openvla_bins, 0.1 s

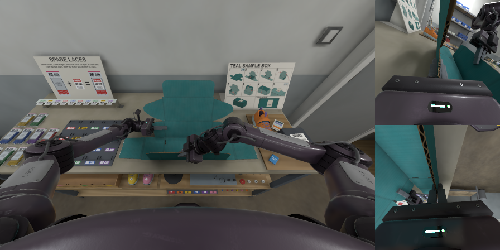R -31 137 588, -61 40 68, 0 86 -50, 3. L -126 13 711, 100 4 2, 0 54 -84, 2. Base. Head 0 52. Camera 1494, 0 -61 -79

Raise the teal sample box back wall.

129 130 126 133 128 128 0 128 128 128 128 128 128 0 128 128 128 128 128
